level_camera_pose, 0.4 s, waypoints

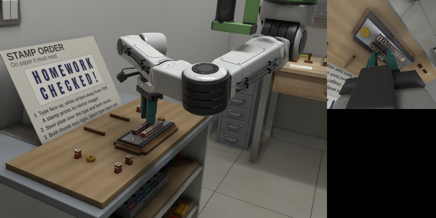R -21 407 994, 0 100 1, 44 1 -90, 29. Base. Camera 487, 2 35 93, 100 -7 0
R495602498500600501544501410029 B500500500

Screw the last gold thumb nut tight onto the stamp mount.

R487602488500600500595500470029
